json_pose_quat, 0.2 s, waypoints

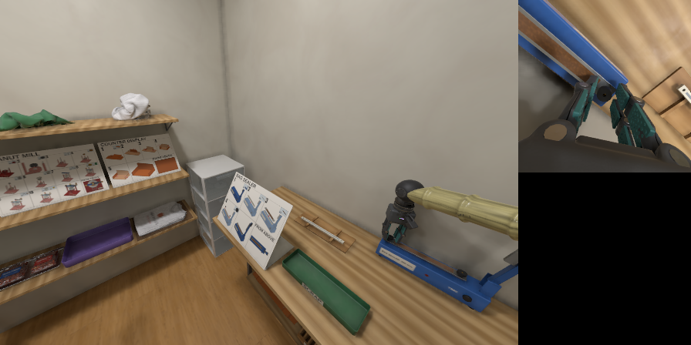R 913 -178 109, 4 -2 -100, -11 99 -3, 33. Camera 131 44 688, 78 45 -43, 50 -87 0
{"arm": {"position": [0.913, -0.178, 0.109], "rotation": [0.021, -0.054, 0.998, -0.012], "gripper": 0.033}}

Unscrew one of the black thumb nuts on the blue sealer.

{"arm": {"position": [0.913, -0.178, 0.110], "rotation": [0.023, 0.167, 0.986, -0.007]}}
